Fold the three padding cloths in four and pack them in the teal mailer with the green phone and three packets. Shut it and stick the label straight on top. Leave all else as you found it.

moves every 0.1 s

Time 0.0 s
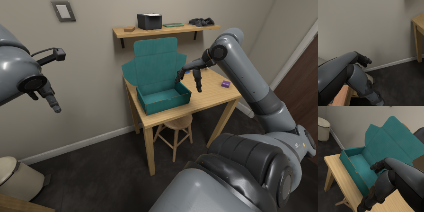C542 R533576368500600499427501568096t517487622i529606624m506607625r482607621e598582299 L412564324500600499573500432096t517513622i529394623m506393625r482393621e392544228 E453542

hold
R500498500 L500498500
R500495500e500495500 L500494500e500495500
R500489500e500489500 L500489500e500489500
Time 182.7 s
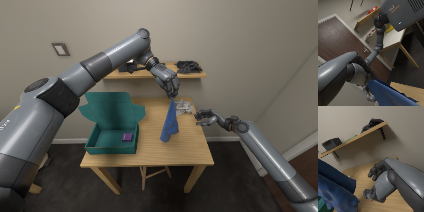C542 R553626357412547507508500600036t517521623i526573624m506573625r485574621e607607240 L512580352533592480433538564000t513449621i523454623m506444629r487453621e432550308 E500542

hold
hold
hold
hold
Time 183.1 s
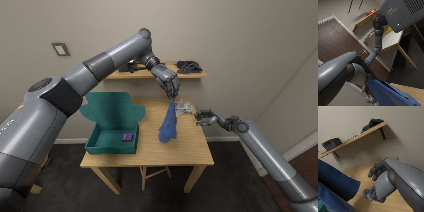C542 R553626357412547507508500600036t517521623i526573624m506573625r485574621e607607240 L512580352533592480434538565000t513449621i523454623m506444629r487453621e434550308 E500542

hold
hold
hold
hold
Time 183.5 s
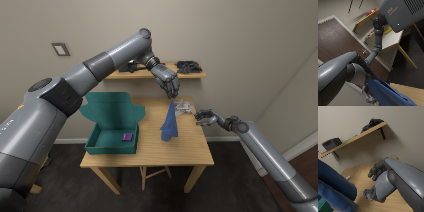C542 R553626357412547507508500600036t517521623i526573624m506573625r485574621e607607240 L512580352533592480434538565000t513449621i523454623m506444629r487453621e433550308 E500542

hold
hold
hold
hold
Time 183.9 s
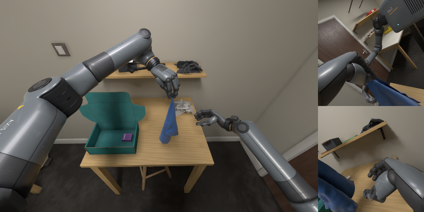C542 R553626357412547507508500600036t517521623i526573624m506573625r485574621e607607240 L512580352533592480434538565000t513449621i523454623m506444629r487453621e433550308 E500542

hold
hold
hold
hold
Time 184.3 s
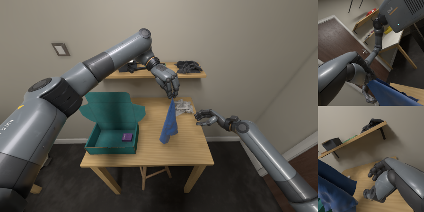C542 R553626357412547507508500600036t517521623i526573624m506573625r485574621e607607240 L512580352533592480434538565000t513449621i523454623m506444629r487453621e433550308 E500542

hold
hold
hold
hold
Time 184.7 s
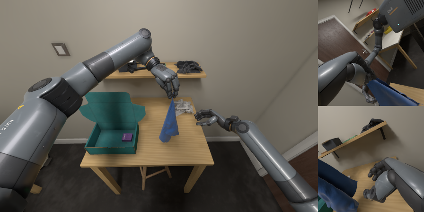C542 R553626357412547507508500600036t517521623i526573624m506573625r485574621e607607240 L512580352533592480434538565000t513449621i523454623m506444629r487453621e433550308 E500542

hold
hold
hold
hold
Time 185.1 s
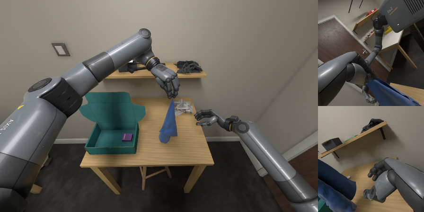C542 R553626357412547507508500600036t517521623i526573624m506573625r485574621e607607240 L512580352533592480434538565000t513449621i523454623m506444629r487453621e433550308 E500542

hold
hold
hold
hold
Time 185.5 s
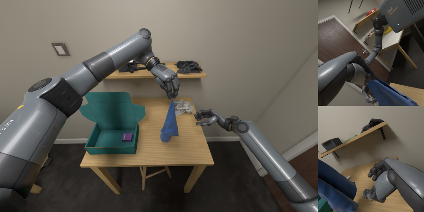C542 R553626357412547507508500600036t517521623i526573624m506573625r485574621e607607240 L512580352533592480434538565000t513449621i523454623m506444629r487453621e433550308 E500542

hold
hold
hold
hold
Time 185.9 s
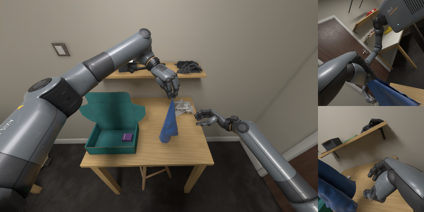C542 R553626357412547507508500600036t517521623i526573624m506573625r485574621e607607240 L512580352533592480434538565000t513449621i523454623m506444629r487453621e433550308 E500542

hold
hold
hold
hold
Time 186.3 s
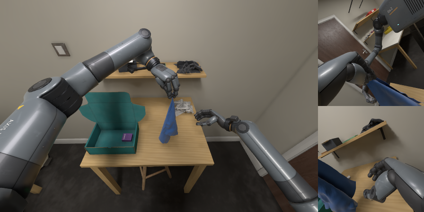C542 R553626357412547507508500600036t517521623i526573624m506573625r485574621e607607240 L512580352533592480434538565000t513449621i523454623m506444629r487453621e433550308 E500542

hold
hold
hold
hold
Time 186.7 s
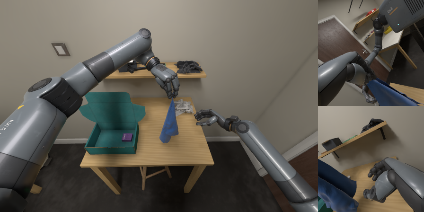C542 R553626357412547507508500600036t517521623i526573624m506573625r485574621e607607240 L512580352533592480434538565000t513449621i523454623m506444629r487453621e433550308 E500542

hold
hold
hold
hold
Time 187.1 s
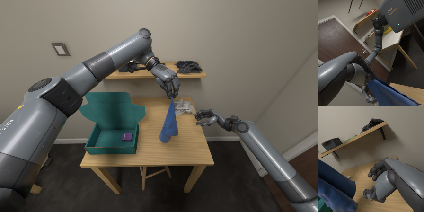C542 R553626357412547507508500600036t517521623i526573624m506573625r485574621e607607240 L512580352533592480434538565000t513449621i523454623m506444629r487453621e433550308 E500542

hold
hold
hold
hold
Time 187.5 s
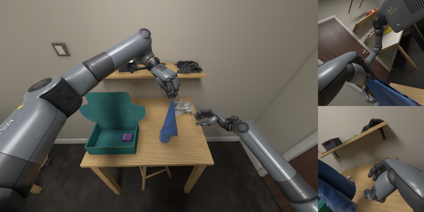C542 R553626357412547507508500600036t517521623i526573624m506573625r485574621e607607240 L512580352533592480434538565000t513449621i523454623m506444629r487453621e433550308 E500542

L500499500500499500500
hold
L499500500500498500500
L499500500500496500500
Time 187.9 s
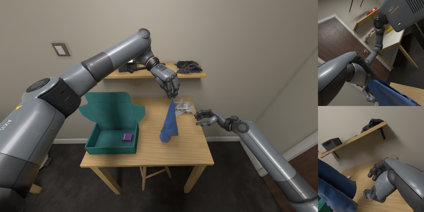C542 R553626357412547507508500600036t517521623i526573624m506573625r485574621e607607240 L512580352533592481432538563000t513449621i523454623m506444629r487453621e432550308 E500542

L499500501500494500500
L499500501500494500500
L499500500500493500500e487497498
L499499501500491500500
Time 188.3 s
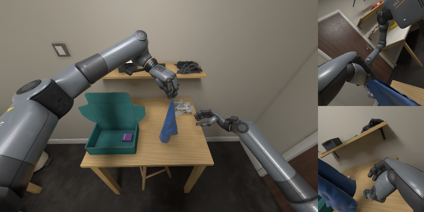C542 R553627357412547507508500600036t517521623i526573624m506573625r485574621e607608240 L512581352535592484426538556000t513449621i523454623m506444629r487453621e427551307 E500542

L499499501500490500500
L498501501500489500500
L499500501500488500500
L499499501500488499500
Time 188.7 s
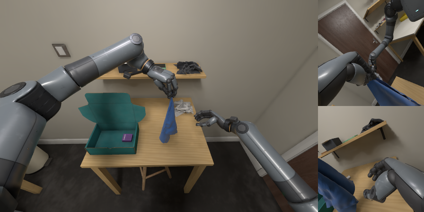C542 R553627357412547507508500600036t517521623i526573624m506573625r485574621e607608240 L512581353537592490417537542000t513449621i523454623m506444629r487453621e420551305 E500542

L499499501501487499500
L499500501501486500500e480493490
L499499501500486500500
L499499501500485500500
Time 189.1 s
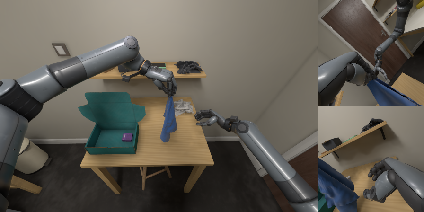C542 R553626357412547507508500600036t517521623i526573624m506573625r485574621e607607240 L511580354538592499410537524000t513449621i523454623m506444629r487453621e412548301 E500542

L499499502500484500500
L499500502500484500500
L499500502500483500500
L499499501500483500500e487480488
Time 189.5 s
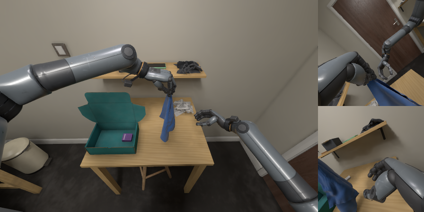C542 R553626357412547507508500600036t517521623i526573624m506573625r485574621e607607240 L511581355537593508407537501000t513449621i523454623m506444629r487453621e405543296 E500542

L499499501500483500500
L499500502501482500500
L499500502501482500500
L500499502500483499500
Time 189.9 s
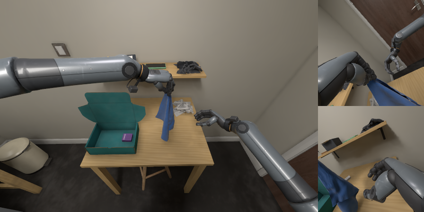C542 R553626357412547507508500600036t517521623i526573624m506573625r485574621e607608240 L510581356533593518410537476000t513449621i523455623m506444629r487453621e402532291 E500542

L500499502500486499500
L500499501500489500500e508469492
L499499501500490500500e504484495
L500501499500491500500e496504499
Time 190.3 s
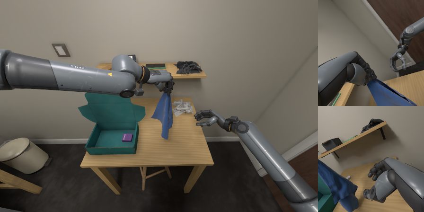C542 R553626357412547507508500600036t517521623i526573624m506573625r485574621e607608240 L510581357530593523415537462000t513450621i523455623m506444629r487453621e404521288 E500542

L500502500500488500500
L499500503500483500500
L498499504500481499500
L499499503500482499500
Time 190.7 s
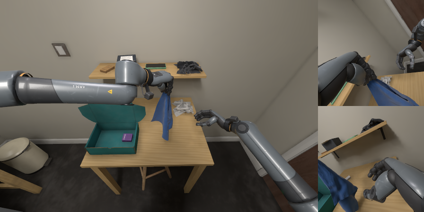C542 R553626357412547507508500600036t517521623i526573624m506573625r485574621e607608240 L510581358524593529427537442000t513450621i523455623m506444629r487453621e400533290 E500542

L500499502501483500500
L501499502501484500500
L500500502500485499500
L500500502500485499500e509501507
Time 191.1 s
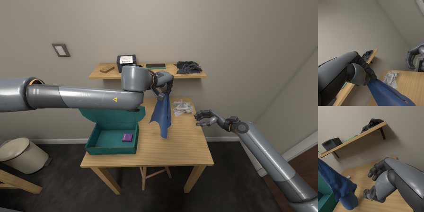C542 R553626357412547507508500600036t517521623i526573624m506573625r485574621e607608240 L509581359517592534443538427000t513450621i523456623m506444629r487453621e401538293 E500542

L500500501500485500500
L500499501500486501500
L501500501500487501500
L500500502500487500500
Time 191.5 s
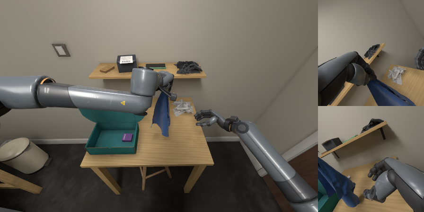C542 R553626357412547507508500600036t517521623i526573624m506573625r485574621e607608240 L509581360509592537458537417000t512449621i523456622m506443629r487453621e406538296 E500542

L500500502500488500500
L500500502500489500500
L500500501500490500500
L500500500500491500500
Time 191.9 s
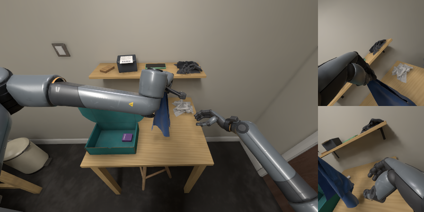C542 R553626357412547507508500600036t517521623i526573624m506573625r485574621e607608240 L509581361503592538474537411000t512449621i523456622m506443629r487453621e411538299 E500542

L500500501500492501500
L500500501500493501500
L500500501500495500500e509496503
L500500501500496500500
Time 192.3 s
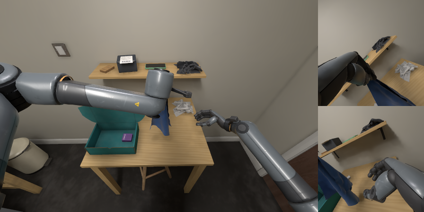C542 R553626357412547507508500600036t517521623i526573624m506573625r485574621e607608240 L508581361499592538482537409000t512449621i523456622m506443629r487453621e415537301 E500542

L500500500500497500500
L500500500500498500500
hold
hold
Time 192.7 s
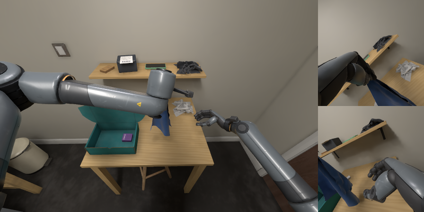C542 R553626357412547507508500600036t517521623i526573624m506573625r485574621e607608240 L508581361498592538485537408000t512449621i523456622m506443629r487453621e416537301 E500542

hold
hold
hold
hold
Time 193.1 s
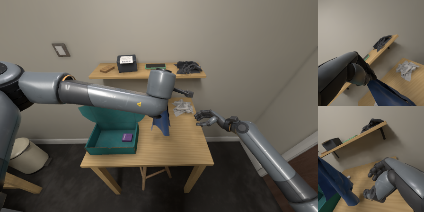C542 R553626357412547507508500600036t517521623i526573624m506573625r485574621e607608240 L508581361498592538485537408000t512449621i523456622m506443629r487453621e416537301 E500542

hold
hold
hold
hold
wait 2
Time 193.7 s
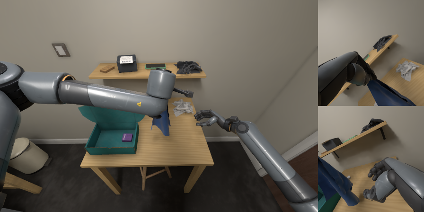C542 R553626357412547507508500600036t517521623i526573624m506573625r485574621e607608240 L508581361498592538485537408000t512449621i523456622m506443629r487453621e416537301 E500542

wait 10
R499500499i500501500m500499500r500499500
R496501498500503501500t500504500i500496500m500495500r500495500 L500500499500499500500
R492502496501507502500 L500499499500498500500
R489502494501509503500t500504500m500495500r500495500 L500499499500497500500
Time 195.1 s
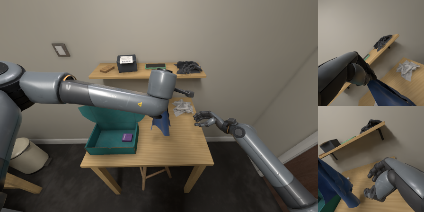C542 R551627356412545513515500599029t517524623i526570624m506569625r485569621e606609237 L508581361497592538486537408000t512449621i523456622m506443629r487453621e416537302 E500542

R489502494501509503500t500503500i500496500m500497500r500497500 L500499500500495500500
R489502494501508502500i500499500m500499500e488511486 L500500500500494500500
R489502495501508502500t501509498i500496499m500497499r500499500e484513486 L501500500500493500500
R488503495501508503500t501500500i500501500m500499500e478516485 L501500500500492500500
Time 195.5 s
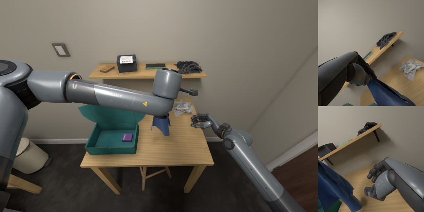C542 R546628354413542525527499596021t517530622i525567624m506566624r486567621e601614231 L508581361493593537495537407000t512449621i523456622m506443629r487453621e420537303 E500542

R488503494501508503500t501505499i500497500m500497499e472518484 L501500500500491500500
R489502494501508503500t499497501i500501501m500501500e468518484 L500500500500490500500
R489502495501509503500t500501500m500499500e466517485 L501500499500491500500
R489502495501509502500t499497501i500500501m500501500e464516485 L501500500500491500500
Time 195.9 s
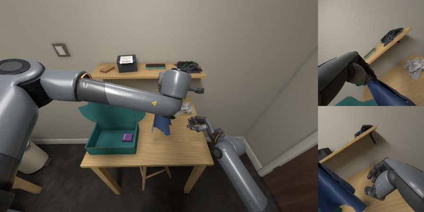C542 R541628352415538537539499592021t517529623i525567625m506565624r486567621e587621224 L509581361488593536508537408000t512449621i523456622m506443629r487453621e425537305 E500542

R489502495501508502500i500499500 L500500500500491500500
R489503494501508502500i500499500 L500500500500491501500
R489502494501509502500e463507486 L501500500500492501500
R488503495501509503500m500501501e465504487 L501500500500494500500
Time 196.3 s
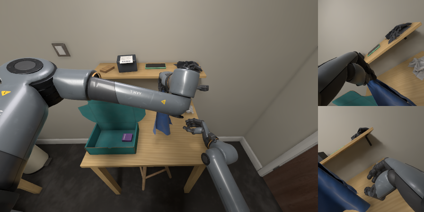C542 R537629350419535547550499587023t517527624i525566625m506566624r486567621e571626218 L508581361483592534519537409000t512449621i523456622m506443629r487453621e431537307 E500542

R488503495501508503500e464502488 L501500499500495500500
R488502495501508503500e463501488 L500499500500496500500
R489502495501508502500e465499489 L500499500500497500500
Re478499494
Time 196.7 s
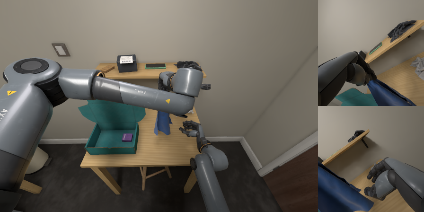C542 R532630348424531558561500580023t517527624i525566625m506567625r486567621e556626213 L509581361481592533525537411000t512449621i523456622m506443629r487453621e434538307 E500542

R498501499 L500500500
hold
hold
hold
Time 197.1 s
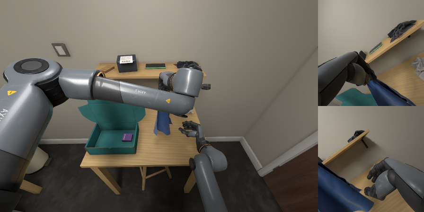C542 R532630348424531558561500579023t517527624i525566625m506567625r486567621e553626212 L509581361481592533525537411000t512449621i523456622m506443629r487453621e433538307 E500542

hold
hold
hold
hold
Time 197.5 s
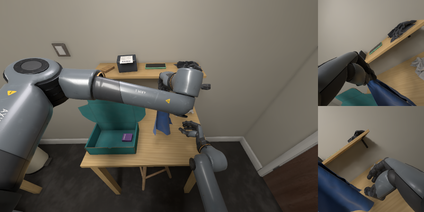C542 R532630348424531558561500580023t517527624i525566625m506567625r486567621e554626212 L509581361481592533525537410000t512449621i523456622m506443629r487453621e434538307 E500542

hold
hold
hold
hold
